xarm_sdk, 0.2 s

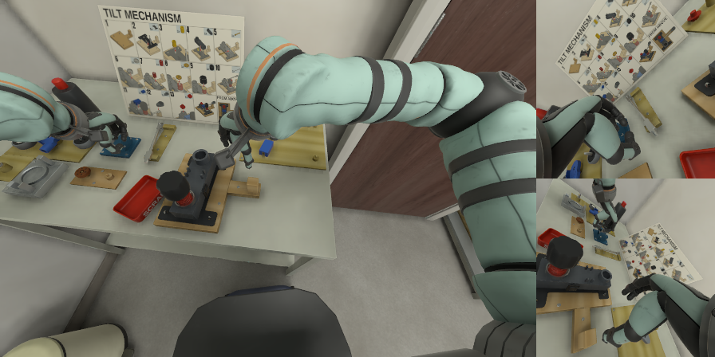R 459 20 161, 1 1 -100, 85 52 1, 61, tips 13 3 104, 20 76 106, 5 76 106. L 559 310 96, 0 4 -100, -100 2 0, 5, tips 15 -26 89, 15 -51 89, 5 -36 61. Base. Head -6 42. Camera 216 -8 441, 53 -8 -85, -10 -99 3
right.set_servo_cartesian([458.6, 20.2, 160.5, 179.5, -0.2, 121.3])
right.set_gripper_position(640)
right.move_thumb(12.5, 2.7, 104.3)
right.move_index(20.2, 75.7, 105.6)
right.move_middle(5.5, 76.1, 105.6)
left.set_servo_cartesian([558.9, 310.4, 96.0, 179.9, 2.2, -91.1])
left.set_gripper_position(52)
left.move_thumb(14.8, -26.0, 89.0)
left.move_index(15.5, -50.6, 89.3)
left.move_middle(5.2, -36.4, 60.5)
base.move(0.0, 0.0, 0.0)
head.move(-6.1, 42.0)

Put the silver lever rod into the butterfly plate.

right.set_servo_cartesian([468.7, -9.1, 158.0, 179.6, -0.2, 130.8])
right.set_gripper_position(641)
right.move_thumb(12.8, 2.9, 104.3)
right.move_index(20.8, 76.0, 105.6)
right.move_middle(5.9, 76.3, 105.7)
left.set_servo_cartesian([569.6, 309.3, 91.2, 179.9, 2.7, -82.1])
left.set_gripper_position(104)
left.move_thumb(14.5, -23.1, 90.8)
left.move_index(14.0, -55.3, 91.3)
left.move_middle(5.0, -36.4, 62.5)
base.move(0.0, -0.1, 0.0)
head.move(-6.0, 42.0)
